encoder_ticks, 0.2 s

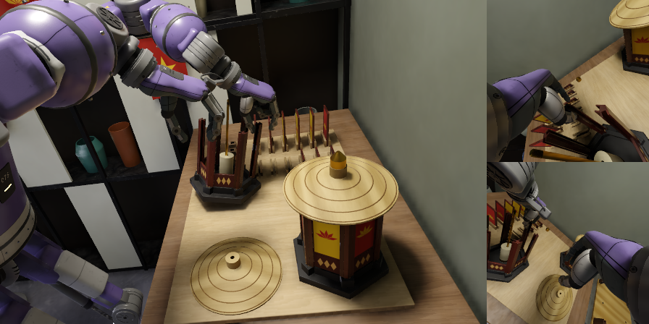R joints 130 31 -94 121 -112 81 -97, 459 -10 285, 1 0 -100, 99 17 0, 34, tips 15 22 124, 21 72 125, 4 71 125, -12 72 122. L joints 127 43 -115 102 59 -62 75, 578 178 182, -1 6 -100, -100 -9 0, 16, tips 15 -25 124, 15 -68 126, 6 -43 74, -10 -40 66. Torso joints 459. Base. Camera 589 -561 564, -8 84 -54, 99 0 -15
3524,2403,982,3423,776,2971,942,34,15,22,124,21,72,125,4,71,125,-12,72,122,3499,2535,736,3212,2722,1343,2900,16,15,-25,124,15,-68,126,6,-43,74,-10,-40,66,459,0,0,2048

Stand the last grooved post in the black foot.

3522,2402,982,3417,776,2969,938,35,15,22,124,21,72,125,4,72,125,-12,72,122,3493,2546,741,3234,2710,1346,2920,3,19,-44,120,15,-68,126,6,-43,74,-10,-40,66,458,0,0,2048
